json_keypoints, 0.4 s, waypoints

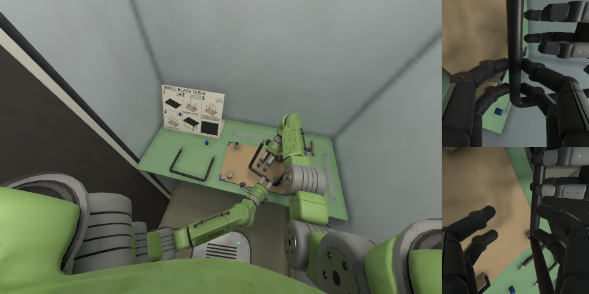R 489 -178 131, -43 28 -86, -71 48 51, 50, tips 18 -32 146, 18 33 147, -18 33 147, -18 -33 147. L 410 -194 114, 78 -52 -34, 29 -19 94, 10, tips 19 12 146, 18 -14 145, -18 -13 145, -18 13 146. Base. Camera 105 7 834, 56 7 -83, 12 -99 0
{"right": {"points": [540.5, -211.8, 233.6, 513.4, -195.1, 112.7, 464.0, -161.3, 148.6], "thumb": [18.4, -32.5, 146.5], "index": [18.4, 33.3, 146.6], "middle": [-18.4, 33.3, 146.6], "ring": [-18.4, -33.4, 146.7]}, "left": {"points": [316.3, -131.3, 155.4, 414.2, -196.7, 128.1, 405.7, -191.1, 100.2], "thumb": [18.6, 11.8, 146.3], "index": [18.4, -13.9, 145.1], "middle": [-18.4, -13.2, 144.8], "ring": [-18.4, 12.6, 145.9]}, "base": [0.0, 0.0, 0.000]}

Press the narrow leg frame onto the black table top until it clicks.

{"right": {"points": [500.0, -188.0, 230.0, 468.7, -169.7, 112.3, 429.4, -142.5, 139.9], "thumb": [18.4, -24.4, 146.5], "index": [18.4, 25.6, 146.6], "middle": [-18.4, 25.6, 146.6], "ring": [-18.4, -25.6, 146.8]}, "left": {"points": [316.1, -131.0, 155.7, 412.8, -195.4, 124.1, 407.1, -191.6, 105.3], "thumb": [18.6, -19.2, 126.3], "index": [18.4, 25.2, 122.0], "middle": [-18.4, 23.8, 123.8], "ring": [-18.4, -28.4, 115.9]}, "base": [0.1, 0.2, 0.000]}
